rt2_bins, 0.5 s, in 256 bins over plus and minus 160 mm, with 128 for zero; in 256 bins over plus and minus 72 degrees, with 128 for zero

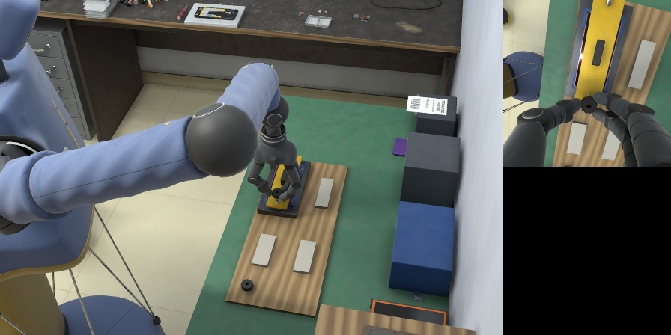R 654 -28 912, 0 1 -100, 99 -17 0, 18, tips 0 -21 176, 15 20 177, -15 20 177. Camera 577 -1273 2140, 1 74 -68, 100 -6 -5

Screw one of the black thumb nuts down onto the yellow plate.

0 128 128 121 127 128 133 249 128 128 128 128 128 128 128 128 128
